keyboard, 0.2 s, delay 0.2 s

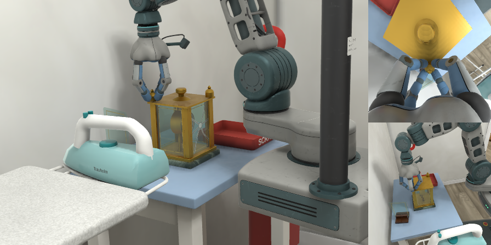R -104 366 1650, 0 100 0, -65 0 -76, 19, tips 0 -19 157, 19 0 157, 0 19 158, -19 0 157. Base. Camera 560, -1 26 96, 100 4 0

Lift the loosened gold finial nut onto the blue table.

> q24 x15
